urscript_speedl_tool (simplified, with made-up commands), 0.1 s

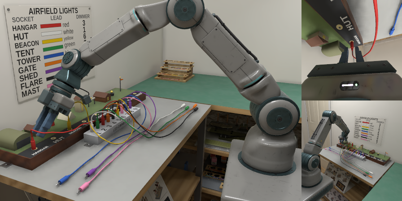R -317 343 754, -43 79 -43, 70 0 -71, 21. Base. Camera 426, 0 31 95, 100 0 0

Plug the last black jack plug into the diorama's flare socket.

speedl(in_tool([0.044, 0.021, -0.216, -0.08, 0.49, -0.04]), a=5)
rq_move(207)
set_base([0.000, 0.000, 0.00])
